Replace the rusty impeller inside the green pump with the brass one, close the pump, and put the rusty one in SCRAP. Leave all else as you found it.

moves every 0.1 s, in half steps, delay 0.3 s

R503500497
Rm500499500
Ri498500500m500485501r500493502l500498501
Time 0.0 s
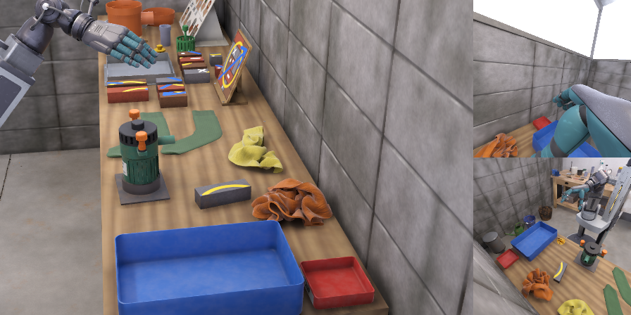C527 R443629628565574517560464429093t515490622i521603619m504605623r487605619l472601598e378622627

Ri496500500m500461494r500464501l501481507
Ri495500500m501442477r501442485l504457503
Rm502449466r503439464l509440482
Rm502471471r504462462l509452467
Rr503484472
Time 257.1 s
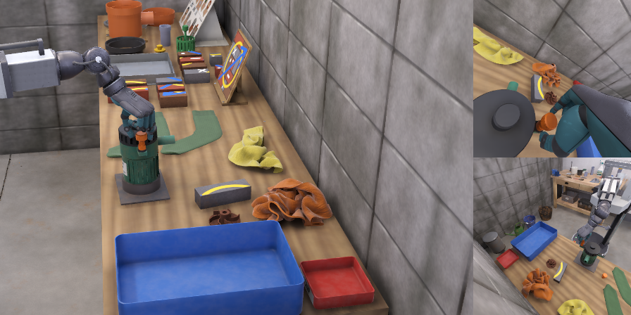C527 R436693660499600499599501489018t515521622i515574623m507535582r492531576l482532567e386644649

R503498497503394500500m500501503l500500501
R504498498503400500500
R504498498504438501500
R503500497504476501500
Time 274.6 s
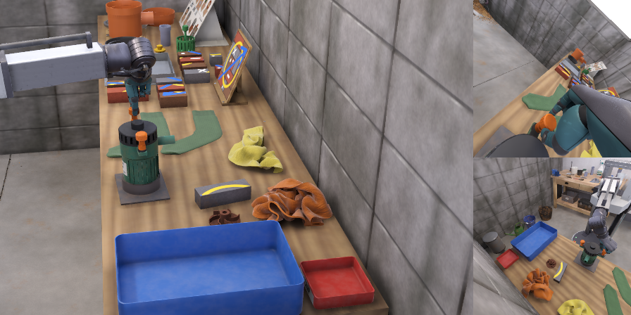C527 R426691698500600500474500597007t515527621i516567623m507533570r492529564l483531557e414642661

R501500498
R501498498
hold
hold
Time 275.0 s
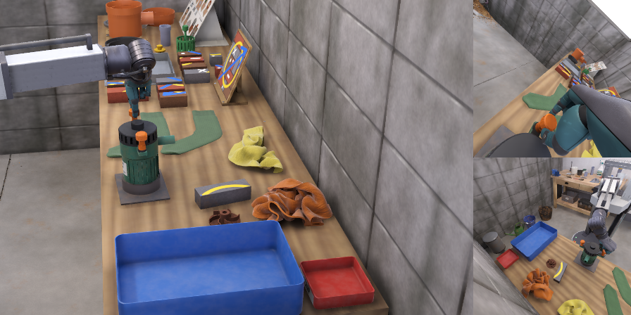C527 R426692698500600500474500597007t515527621i516566623m507533570r492529564l483531557e414643661

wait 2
R501500498500522500500
R501502498500546500500
R500502497500570500500
R501502498500586500500
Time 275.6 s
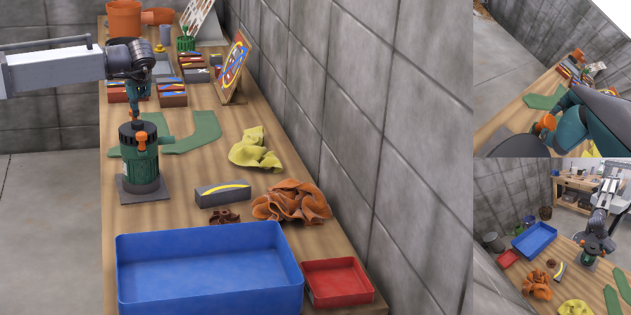C527 R426692698500600500476500597007t515527621i516566623m507533570r492529564l483531557e414643661

R501502498500594500500
R501502496500596500500
R501502496498598499500
R501502496498596499500
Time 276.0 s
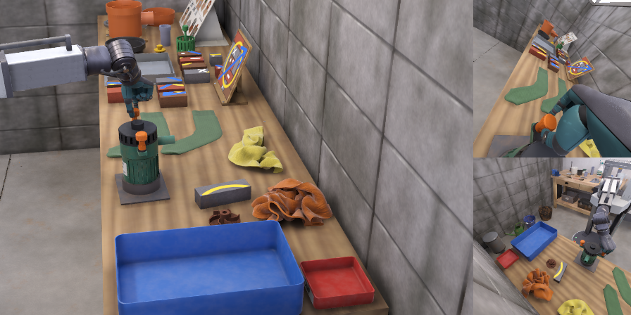C527 R426692698500600500529500596007t515527621i516566623m507533570r492529564l483531557e402643659

R501502496498598499500t503516495
R500502497498598499500
R500502497497596500500
R501502496497596500500
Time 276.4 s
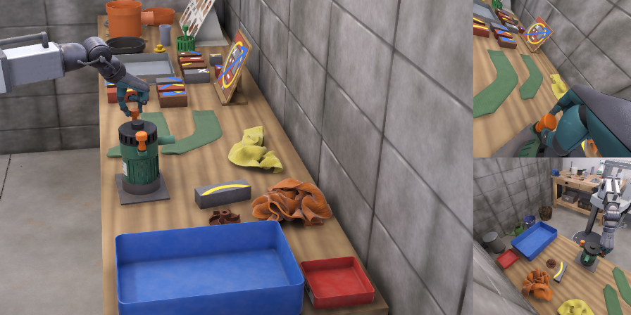C527 R426692697499600501585500553007t515528621i516567623m507533570r492529564l483531557e386643664

R501502496497598500500
R500502497497598500500
R500502497497598500500
R501502496496598502500
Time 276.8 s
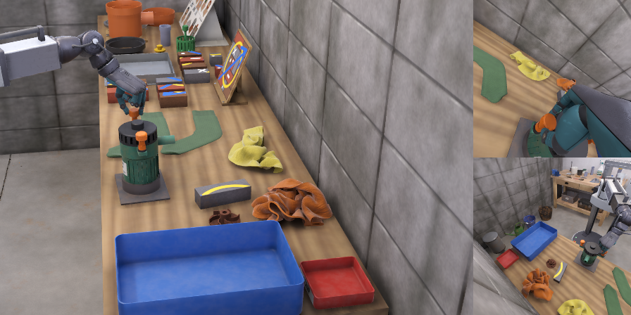C527 R426692697500600501599500485007t516528621i516567623m507533570r492529564l483531557e379643679

R500502497496598502500
R500502497497596503500
R500500497497596503500
R501500498497592503500
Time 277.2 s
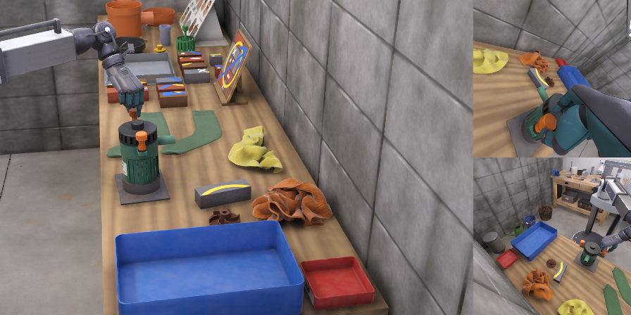C527 R426692697501600501564500424007t516527621i516566623m507533570r492529564l483531557e385643696

R501496498499558502500
R501494496
R500494497499504502500
hold
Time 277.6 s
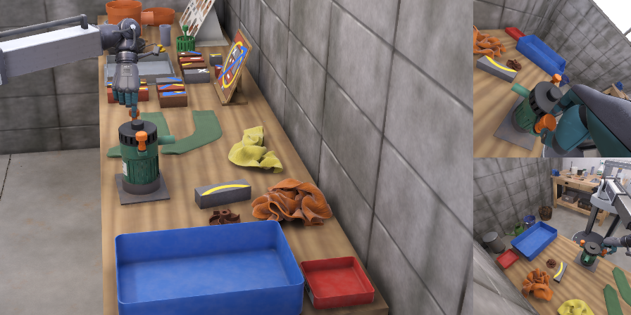C527 R426692697501600500504500400007t516527621i516566623m507533570r492529564l483531557e401643707

hold
Rt502514496i502487497
R501494498t500505499i500496499r500500499
Rt500499500i500501500r500500499l500500499
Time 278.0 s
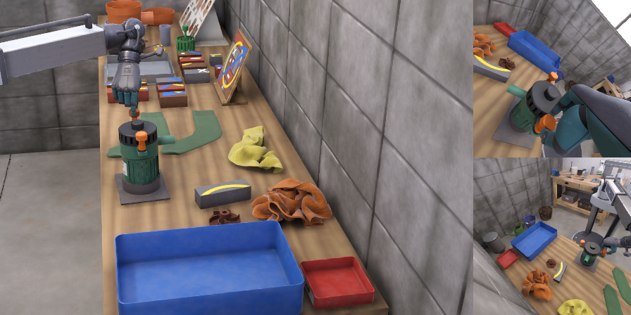C527 R426692697500600499500499400008t516526622i516566623m507533570r492529564l483531557e404643708

R501496498502496501500r499500500l499500500
R501498498502474501500t500499500r499500500l500500501
R501500498500448500500i500501500r500500501l500500501
R500500497501420498500t500497500i500503500r501500500l501500500
R501502498503400500500t500496500i500504500
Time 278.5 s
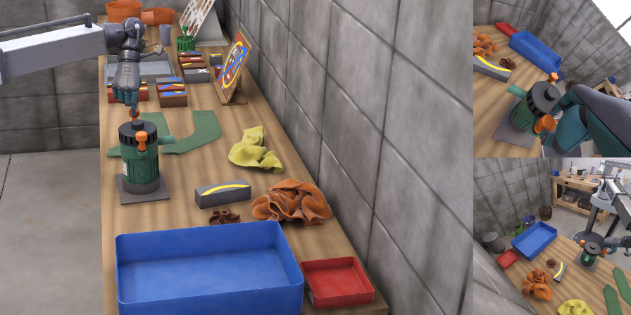C527 R426691697500600500503500400011t515525622i516568623m507533570r492528564l482531556e404643708

R500502497501392498500t500497500i500502500
R500502497501390498500i500502500m500500506r499501505l500501504
R500502497501390498500m500501506l500500506
R503502497503388500500i499502500m500502508l500500510
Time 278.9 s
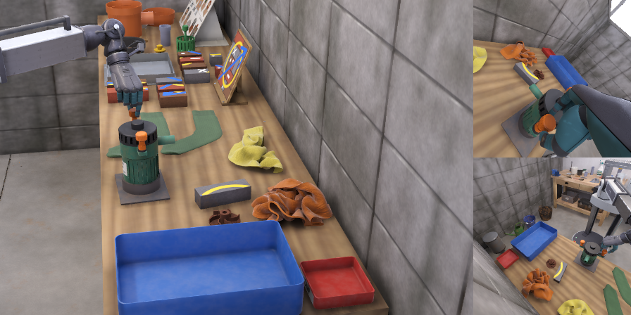C527 R426692697499600500561500421015t515522622i516571623m507533570r493528565l483531556e391642701

R501500498503388500500m500501505r500502508l500500506
R503500497503388500500m499500507l500500506
R503500497503390500500i500501500m499501506r500501504l500500504
R503500497506390499500m500501505r499501503l500501505
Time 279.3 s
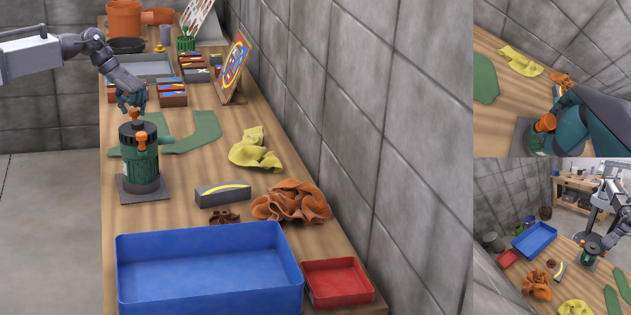C527 R426692697499600499600501490017t515521622i515573623m507534577r492530571l482531563e379643683

R503500497506388499500m500501503l500501502
R503500497504388501500m500501503r500500501l500501502
R504500498503388503500
R504500498503388503500m500502502
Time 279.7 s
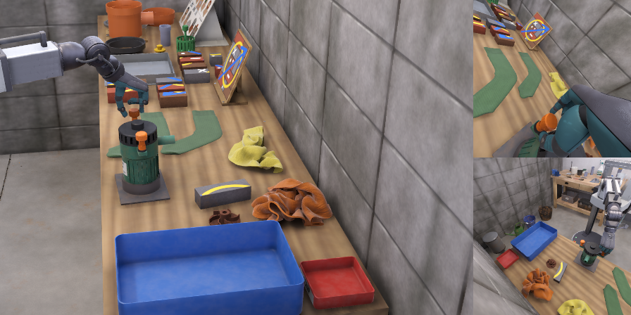C527 R426692697500600499575501566018t515521622i515574623m507535584r491531578l482531569e384643665

R503500497503386503500m500501501l500501501
R503500497503396503500
R504500498503434503500
hold
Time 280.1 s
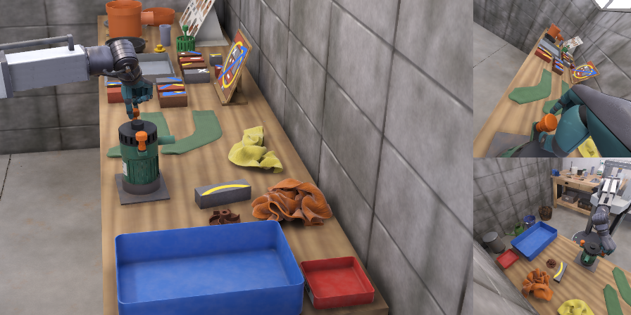C527 R426693697501600499503501600019t515521622i515574623m506536587r491531578l482532570e403643659

R500498497500496503500
R500498497
Rt500502500
Rt500505500i500496500
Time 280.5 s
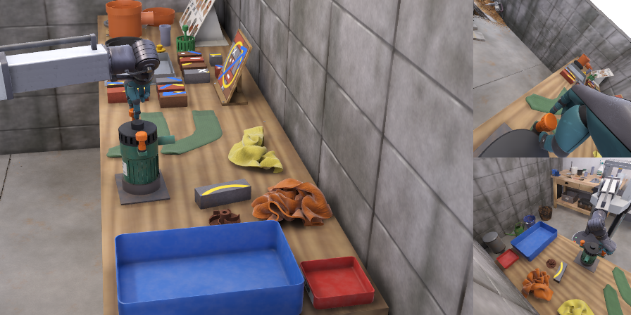C527 R426693697500600500464500593019t515521622i515574623m506536587r491531578l482532570e417644662

Rt500508500i500493500
Rt499504500i500490500
Rt500504500i500496500
R501500498t500503499
R501500498500504500500t501511497i501491499m500499497r500499497l501499498
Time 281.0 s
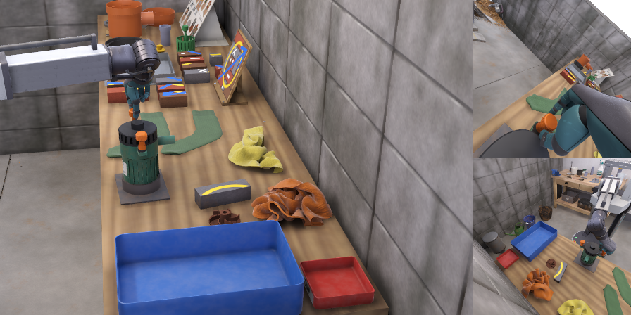C527 R426693697500600500464500593013t515525622i515571623m506536587r491531578l482532570e417644662

R501500498500526500500t502518494i503483496m500498496r500499496l501499496
R501500498500552500500t502519493i503481495m500498496r500499496l502499496
R500500497500578500500t502521493i503480495m500498496r500499496l502499496
R500500497500600500500m500498496r500499496l502500496
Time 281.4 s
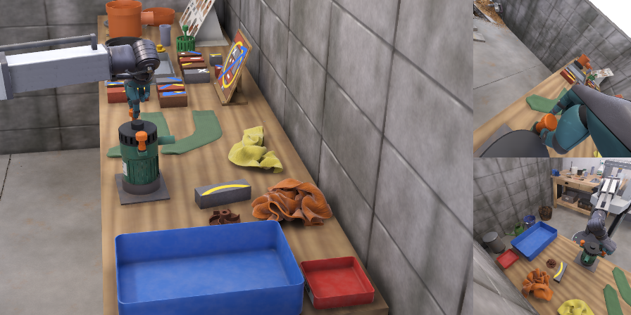C527 R426693697500600500465500594010t515527622i515568623m506536586r492531578l482532570e417644662

R500500497498610499500m500499496r500499496l501499496
R500500497498610499500t504520493i502479495m500499496r500499496l501499496
R500500497498612499500m500499496r500499496l500499496
R501500498498612499500m500499496r500499496
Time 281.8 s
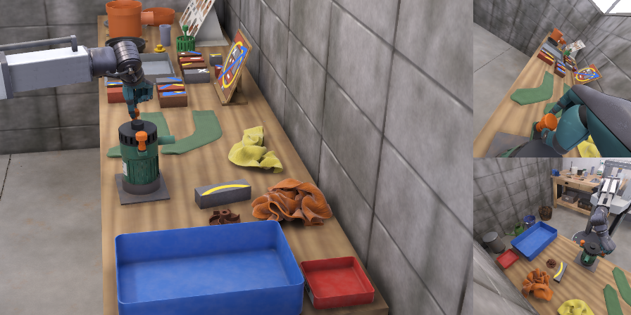C527 R426693697499600500518500598007t514528622i516567623m507533581r492530573l484531564e403644658

R501500498498610499500m500499496r500499496
R500500497498610499500m500499496r500499496l500501499
R500500497496612499500
R501500498496612499500m500500497r500500497l500501499
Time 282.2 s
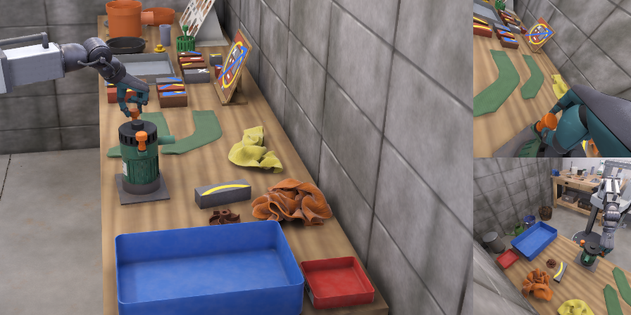C527 R426693697499600500585501553006t515529622i516568623m507532576r492528569l484530559e384643666

R503500497497612500500
R501500496497612500500
R500500497497612500500m500501498r500501498
R501500498496612502500
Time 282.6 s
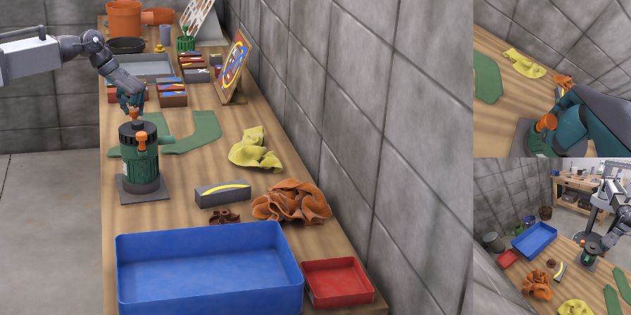C527 R426693697500600501597500476006t516529622i516567623m507531572r492528566l483531557e379643684

R501498498497610503500
R501498498497602503500
R501498498499566502500
hold
